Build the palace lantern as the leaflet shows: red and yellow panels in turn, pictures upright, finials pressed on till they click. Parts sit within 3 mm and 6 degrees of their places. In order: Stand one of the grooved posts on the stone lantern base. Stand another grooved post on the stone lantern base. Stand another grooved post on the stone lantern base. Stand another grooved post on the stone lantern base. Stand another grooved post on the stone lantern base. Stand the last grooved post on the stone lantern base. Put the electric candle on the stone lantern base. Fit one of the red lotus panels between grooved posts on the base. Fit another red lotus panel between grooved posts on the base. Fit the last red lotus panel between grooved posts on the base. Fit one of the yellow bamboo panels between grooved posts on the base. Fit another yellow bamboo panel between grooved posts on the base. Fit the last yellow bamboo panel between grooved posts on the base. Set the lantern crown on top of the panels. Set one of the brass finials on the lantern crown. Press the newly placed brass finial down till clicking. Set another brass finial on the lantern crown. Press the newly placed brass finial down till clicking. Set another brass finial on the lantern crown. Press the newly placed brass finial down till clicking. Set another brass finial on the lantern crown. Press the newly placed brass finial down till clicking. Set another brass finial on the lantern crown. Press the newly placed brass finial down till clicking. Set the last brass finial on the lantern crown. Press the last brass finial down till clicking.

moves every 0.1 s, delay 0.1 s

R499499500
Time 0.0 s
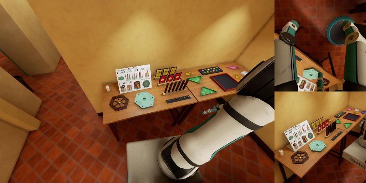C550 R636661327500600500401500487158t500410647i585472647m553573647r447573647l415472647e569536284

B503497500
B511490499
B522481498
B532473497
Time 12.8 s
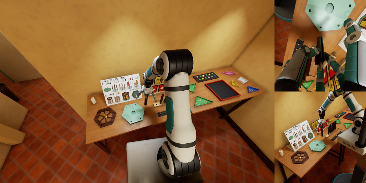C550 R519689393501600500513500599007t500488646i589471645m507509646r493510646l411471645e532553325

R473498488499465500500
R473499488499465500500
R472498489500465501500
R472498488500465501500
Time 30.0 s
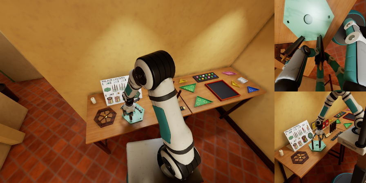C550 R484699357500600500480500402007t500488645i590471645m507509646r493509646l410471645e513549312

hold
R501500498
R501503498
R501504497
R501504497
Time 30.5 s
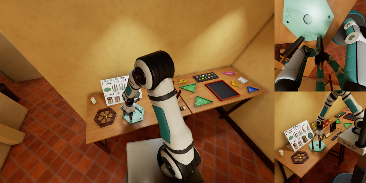C550 R484700356500600500480500402007t500488645i590471645m507509646r493509646l410471645e513549313

R501504498
R501505499
R501505499
R502505499
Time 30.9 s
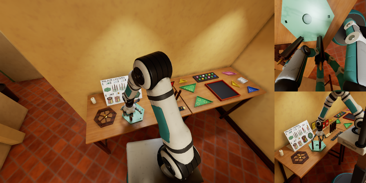C550 R484702356500600500480500402007t500488645i590471645m507509646r493509646l410471645e512550314

R501504499
R501504499m486483485l501500500
R501504499
R501505499
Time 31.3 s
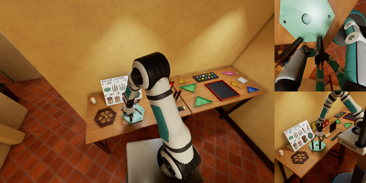C550 R484705356500600500480500402007t500488645i590471645m507509646r493509646l411471645e511552315

R501505499
R501504499
R501504499
R501503499
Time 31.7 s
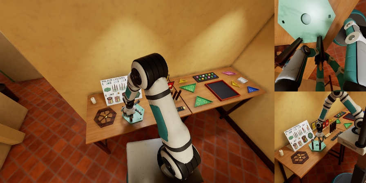C550 R484707356500600500480500402007t500488645i590471645m507509646r493509646l411471645e510553317

R502502499
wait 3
R501501499t500511494m493491494r507491494
R501500499t500501500m500499500r500499500
Rt500499500m500501500r500501500
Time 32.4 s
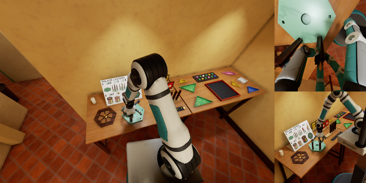C550 R484707356500600500480500402007t500488645i590471645m507509646r493509646l411471645e510554317

R502500498
Rt500500499m500501499r500500499
Rt500500499r499501499
Rt500496499i502500499m503504499r497504499l498499499
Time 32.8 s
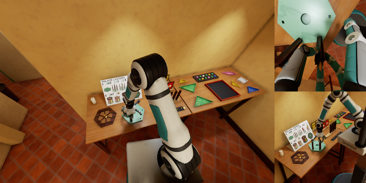C550 R485707356500600500480500402011t500486646i590471645m508511646r492511647l411471645e510554317

Rt500492500i512496493m505507500r495507500l489496494
Ri515495491m504505501r496505501l487496492
R501496499t500497501i514495491r498503501l484495490
R501488499i512496491l486496490
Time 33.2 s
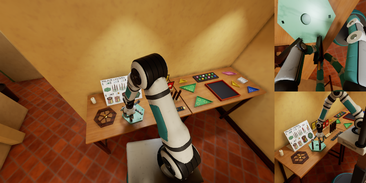C550 R485708356500600500480500402025t500479646i599468640m511516646r488516646l403468641e510554317

R501476499501499500500i509497493l490497492
R501463499l494498495
R503456500500502500500i503499497
R507455503499505500500i503499497
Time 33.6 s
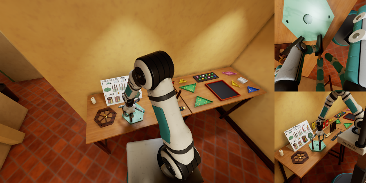C550 R485698356500600501480501402026t500479646i610464631m512517647r488517646l389464631e513548311

R515463508499512500500
R525477515500522500500
R532489519500530500500
R533496519500534500500
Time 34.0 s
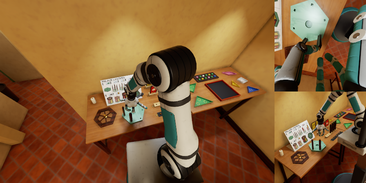C550 R490683360500600501462500408026t500479646i611464631m512517647r488517646l388464629e522541304

R531499518500535499500
R529499517500535499500
R528499516500535500500
R528499515500535500500
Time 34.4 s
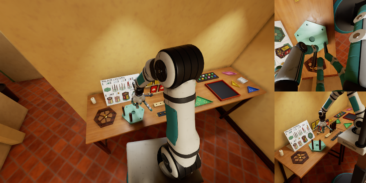C550 R503682368500600500421500439026t500479646i611464631m512517647r488517646l388464629e527541307

R527499515500535499500
R526499514500535499500
R525499513500535500500
R524499514501536500500
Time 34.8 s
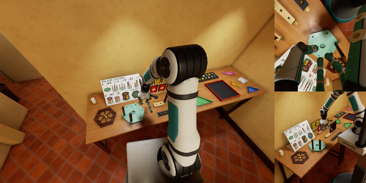C550 R515682375500600499401500488026t500479646i611464631m512517647r488517646l388464629e531542310

R524499514501536500500
R524499513500535500500
R524499513500535500500
R524499513500535499500
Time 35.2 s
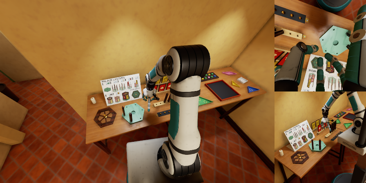C550 R525682381500600500409500541026t500479646i611464631m512517647r488517646l388464629e535544313

R524499513500535499500
R523499513500535500500
R524499513500535500500
R524499513501535500500
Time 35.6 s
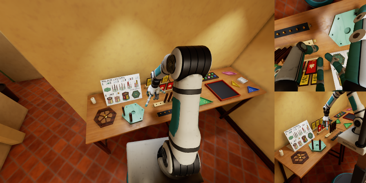C550 R535682387500600499443501582026t500479646i611464631m512517647r488517646l388464629e539546317

R524500513501535500500
R524499513500536500500
R524499514500536500500
R525499514500535500500
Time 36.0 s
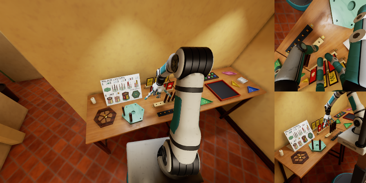C550 R545682394500600499494501600026t500479646i611464631m512517647r488517646l388464629e543548320

R526499515500535499500
R527499515500535499500
R527499515500535500500
R528499516501535500500
